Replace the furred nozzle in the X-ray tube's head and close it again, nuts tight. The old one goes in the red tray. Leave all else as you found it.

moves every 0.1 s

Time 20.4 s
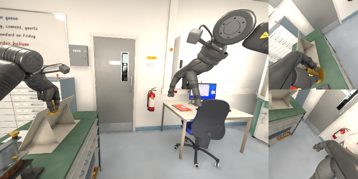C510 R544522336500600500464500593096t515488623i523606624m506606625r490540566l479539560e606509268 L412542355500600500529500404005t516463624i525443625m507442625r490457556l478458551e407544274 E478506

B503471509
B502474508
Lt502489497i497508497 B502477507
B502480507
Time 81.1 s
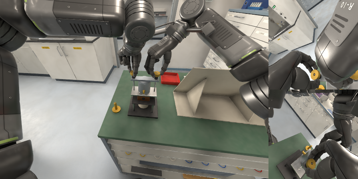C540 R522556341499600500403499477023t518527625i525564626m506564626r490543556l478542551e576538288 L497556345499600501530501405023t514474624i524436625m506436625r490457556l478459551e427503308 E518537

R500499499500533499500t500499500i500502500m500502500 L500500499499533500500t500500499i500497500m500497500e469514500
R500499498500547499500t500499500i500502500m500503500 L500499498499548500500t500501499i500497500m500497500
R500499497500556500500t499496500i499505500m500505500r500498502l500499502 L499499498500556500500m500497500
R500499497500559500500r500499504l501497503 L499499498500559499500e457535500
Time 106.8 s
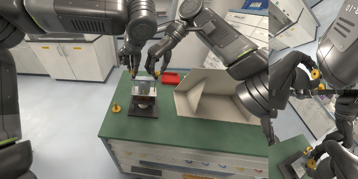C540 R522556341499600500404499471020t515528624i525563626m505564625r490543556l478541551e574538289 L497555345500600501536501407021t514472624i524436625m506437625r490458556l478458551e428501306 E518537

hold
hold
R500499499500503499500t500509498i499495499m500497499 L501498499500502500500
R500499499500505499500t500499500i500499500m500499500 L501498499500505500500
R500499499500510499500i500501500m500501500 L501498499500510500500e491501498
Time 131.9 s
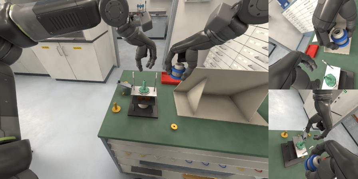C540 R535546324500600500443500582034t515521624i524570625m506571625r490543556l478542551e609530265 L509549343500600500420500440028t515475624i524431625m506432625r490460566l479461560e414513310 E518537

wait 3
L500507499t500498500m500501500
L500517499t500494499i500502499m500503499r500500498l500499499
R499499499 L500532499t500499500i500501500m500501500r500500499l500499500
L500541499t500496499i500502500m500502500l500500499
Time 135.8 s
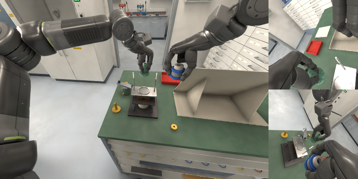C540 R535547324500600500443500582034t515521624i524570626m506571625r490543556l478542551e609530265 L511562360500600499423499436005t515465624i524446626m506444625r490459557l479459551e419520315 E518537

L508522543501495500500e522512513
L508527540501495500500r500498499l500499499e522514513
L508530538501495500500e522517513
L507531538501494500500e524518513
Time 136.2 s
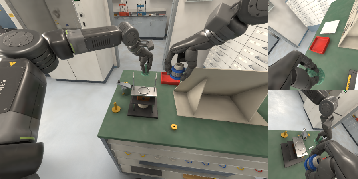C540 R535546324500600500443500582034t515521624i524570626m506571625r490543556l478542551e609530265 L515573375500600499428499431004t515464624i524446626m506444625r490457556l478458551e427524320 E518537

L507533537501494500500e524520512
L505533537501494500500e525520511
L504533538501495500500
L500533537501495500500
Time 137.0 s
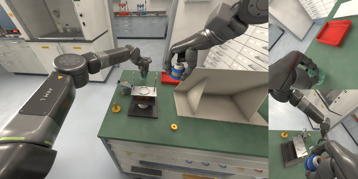C540 R535546324500600500443500582034t515521624i524570626m506571625r490543556l478542551e608530265 L514600402500600500437500423004t515464624i524446626m506444625r490457556l478458551e444544327 E518537

L498528505
L500519500e505510501
L500512499e504505500
L500505499
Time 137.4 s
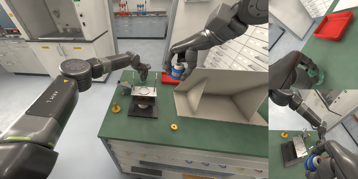C540 R535547324500600500443500582034t515521624i524570626m506571625r490543556l478542551e609530265 L514608403499600500437500422004t515464624i524446626m506444625r490457556l478458551e446548327 E518537

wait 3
L499499499t501494498i499504499m500503499
Lt500499500i500501500m500501500
Lt500501500i500499500m500499500
Lt500501500i500498500m500498500
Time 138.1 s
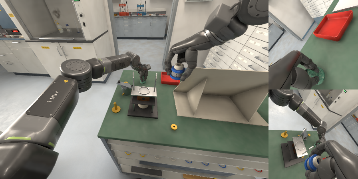C540 R535547324500600500443500582034t515521624i524570626m506571625r490543556l478542551e609530265 L514609403499600501437500422007t515466625i525445626m506444625r490457556l478458551e446549328 E518537

Lt500502500i500497500m500497500
Lt500502500i500497500m500497500
L500499498t500508500i499489500m500492500r500501504l500501503
Lt500508500i499488499m500491500
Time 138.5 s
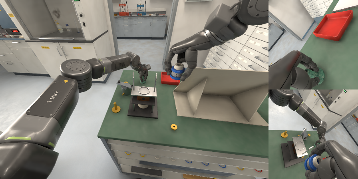C540 R535547324500600500443500582034t515521624i524570626m506571625r490543556l478542551e609530265 L514609403499600500437500422012t515468625i525442626m506440625r490457556l478458551e446549327 E518537

Lt500505500i499491499r500502507l501502506
Ll500501503
Lr500500503
Lr500500502l500500502
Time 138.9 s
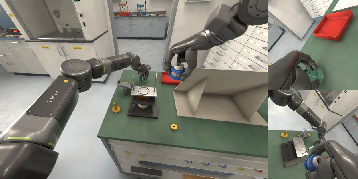C540 R535547324500600500443500582034t515521624i524570626m506571625r490543556l478542551e609530265 L514609403499600500437500422028t515475625i523431625m506432625r490459563l478460556e446549328 E518537

L500495499r500500502
L500488499
L500479499r500500502l501500502
L500471498
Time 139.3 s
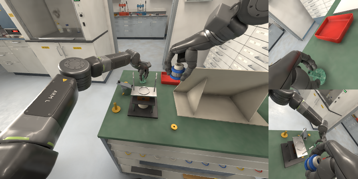C540 R535547324500600500443500582034t515521624i524570626m506571625r490543556l478542551e609530265 L514604403499600501437500422028t515475625i523431625m506432625r490459566l479461559e446547327 E518537

L499465498
L499461497
L497458494e496478496
L492459487e487476496
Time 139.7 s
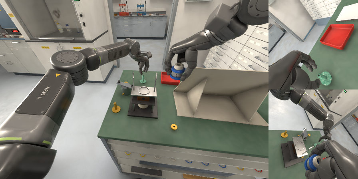C540 R535547324500600500443500582034t515521624i524570626m506571625r490543556l478542551e609530265 L514589402499600501437500422028t515475625i523431625m506432625r490459566l479461559e445540326 E518537

L485466476500501500500e470475493
L477478464e455479490
L469490454e445482486
L463498446499501500500e439488481
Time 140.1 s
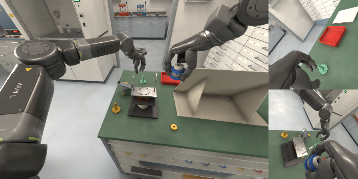C540 R535547324500600500443500582034t515521624i524570626m506571625r490543556l478542551e609530265 L504582389500600501436501423028t515475625i523431625m506432625r490459566l479460559e429531323 E518537

R500499499 L460502440499502500500e437492476
L460502439499503500500e440497473
L460503438e443501470
L461503438499502500500e446508468
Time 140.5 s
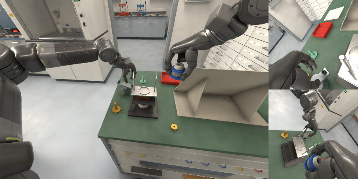C540 R535547324500600500443500582034t515521624i524570626m506571625r490543556l478542551e609530265 L489583366500600501434501425028t515475625i523431625m506432625r490459566l479460559e405529313 E518537

L461504439499502500500e449511465
L462504441
L466508447
L474516459499501501500
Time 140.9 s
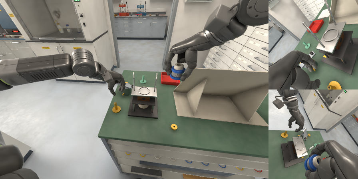C540 R535547324500600500443500582034t515521624i524570626m506571625r490543556l478542551e609530265 L476585347500600501433501426028t515475625i523431625m506432625r490459566l479460559e386535299 E518537

L483521473
L491521486499501501500
L498515495
L501507498
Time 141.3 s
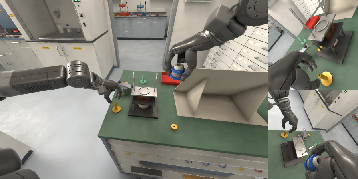C540 R535547324500600500443500582034t515521624i524570626m506571625r490543556l478542551e609530265 L471594340500600500432500426028t515475625i523431625m506432625r490459566l479460559e381541294 E518537

hold
hold
hold
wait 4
L501505499t501498500m500501500
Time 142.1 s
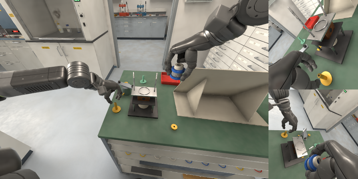C540 R535547324500600500443500582034t515521624i524570626m506571625r490543556l478542551e609530265 L471594340499600500432500426028t515475625i523431625m506432625r490459566l479460559e381541295 E518537

Rt499511498m500495499 L502514498t501493499i500502500m500503499r500500499l500500499
L502527498t500498500m500502500r500501500l500501500
L501533498500500499500t500497500i500501500m500502500e502506503
L500531498t500502500i500501500m500500501l500500501
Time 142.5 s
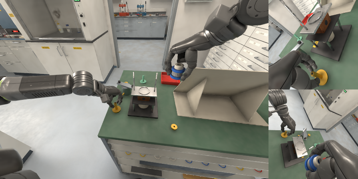C540 R535547324500600500443500582034t514521624i524570625m506571625r490543556l478542551e609530265 L472603340500600500432500426022t515471624i523433625m506434625r490460566l479461559e382543296 E518537

L500522499t500502500
L501511499m500499500
Rt502511498
hold
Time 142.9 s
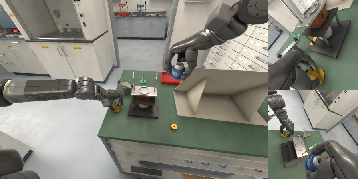C540 R535546324500600500443500582034t514521624i524570626m506571625r490543556l478542551e609530265 L472609340500600500432500426024t515473624i523434625m506434625r490460566l479461560e382544296 E518537

hold
Lt500495500i500504500m500505500
hold
Lt500495500i500504500m500505500
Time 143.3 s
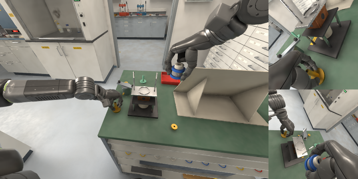C540 R535547324500600500443500582034t514521624i524570626m506571625r490543556l478542551e609530265 L472609340500600500432500426016t515469624i523437625m506438626r490460566l479461560e382544296 E518537

Lt500496500i500504500m500506500
Lt500496500i500504500m500505500
Lt500501500i500505500m500506500
Li500505500m500506500
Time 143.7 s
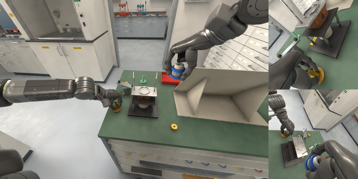C540 R535547324500600500443500582034t514521624i524570626m506571625r490543556l478542551e609530265 L472608340500600500432500426010t515466625i523441625m506443626r490460566l479461560e382544296 E518537

Li500505500m500501499
Li500505500m500499499
Li500505500
Lt500494499i500501499m500504499r500500499l500500499
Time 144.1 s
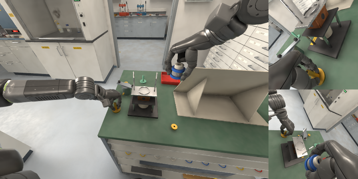C540 R535547324500600500443500582034t514521624i524570626m506571625r490543556l478542551e609530265 L472608340500600500432500426009t515469625i524447626m506444625r490460566l479461560e382544296 E518537

Lt501490497i499502498m500506498r500500497l500500497
L500496498t501492498i499501499m500505499
L500491498t501492498i499502499r500500497l501500497
L502482497t500492498i499504499m500505498r500500497l501499498
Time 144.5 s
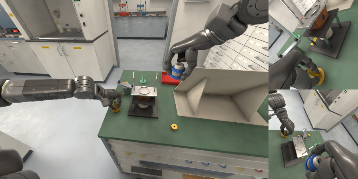C540 R535547324500600500443500582034t514521624i524570626m506571625r490543556l478542551e609530265 L472607339500600500432500426006t516467624i523445625m506445626r491460563l479461556e382544296 E518537

L505472494501501500500i499504498r500500497l501499498
L509462490501502500500r500500497l500500498
Rt502511498 L513455486500503501500t500490497i499504498m499506497r500500497l500500498
L516452483500503501500t500489497l500500498
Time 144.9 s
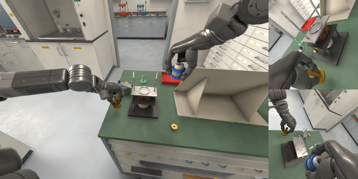C540 R535546324500600500443500582034t515521624i524570626m506571625r490543556l478542551e609530265 L475593336500600500430500428006t516467624i523446625m507446625r491460559l479460554e382541296 E518537

L517452482500504500500t500487496i499505498m499507496r500499498l500499498e509477503
L519452482500504500500l500499498
L521452484500504500500t500488496r499499498
L526454488499504500500r499499499l500499499
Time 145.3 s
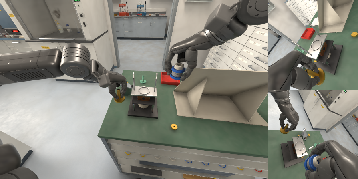C540 R535547324500600500443500582034t515521624i524570626m506571625r490543556l478542551e609530265 L482575330500600501427500432005t516466624i523446625m506446625r490459557l479459552e386532297 E518537

L531456493499505500500
L535461500500505500500e531469514
L538468507500504500500r500498499e534471515
L538478514500504500500
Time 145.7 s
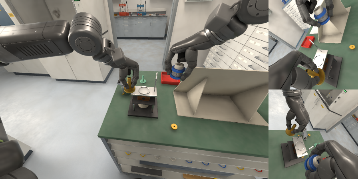C540 R535547324500600500443500582034t515521624i524570626m506571625r490543556l478542551e609530265 L493562330500600500423500436005t516466624i523446625m506446625r490458557l478458551e397520302 E518537

L536489521500503500500
L531502525500503500500
L527511527
L520518522
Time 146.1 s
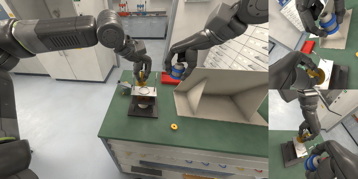C540 R535546324500600500443500582034t515521624i524570626m506571625r490543556l478542551e609530265 L506562339499600499421499439005t516466624i523446625m506446625r490457556l478458551e409517310 E518537

L512522514e513505510
L505521505e504505505
L501517500e500505503
L499511499e499505502
